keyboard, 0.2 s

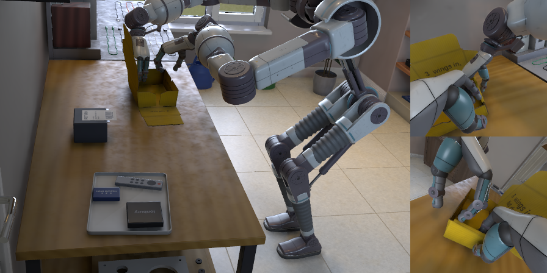R -192 834 2016, 1 100 -6, 18 -6 -98, 6, tips 23 45 152, 29 70 153, 6 72 154. L -83 783 2030, -16 95 26, 96 8 28, 42, tips 21 -27 153, 30 -89 155, 6 -89 155. Base. Camera 1633, 4 48 88, 100 -9 0

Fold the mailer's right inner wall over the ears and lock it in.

R> r1 s1 x6 thumb -3 -5 1 index 0 3 1 middle 0 2 0 L> a1 f1
